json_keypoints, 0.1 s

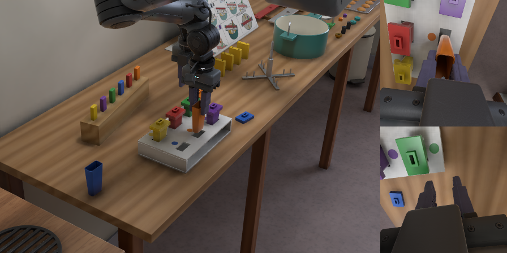R 367 -65 120, 0 0 -100, 100 1 0, 30. L 257 72 137, 1 0 -100, -100 5 -1, 25. Base. Camera -379 1350 969, 39 -75 -53, -88 -48 4
{"right": {"points": [367.2, -65.3, 239.7, 342.6, -65.4, 119.7, 392.2, -65.1, 119.8]}, "left": {"points": [256.7, 72.0, 256.8, 234.8, 73.0, 136.7, 279.8, 70.6, 137.0]}, "base": [0.0, 0.0, 0.000]}

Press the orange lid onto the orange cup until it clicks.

{"right": {"points": [378.3, -109.6, 224.7, 353.6, -110.1, 104.7, 403.2, -108.9, 104.8]}, "left": {"points": [256.4, 68.1, 256.8, 235.5, 68.7, 136.8, 278.4, 66.5, 136.9]}}
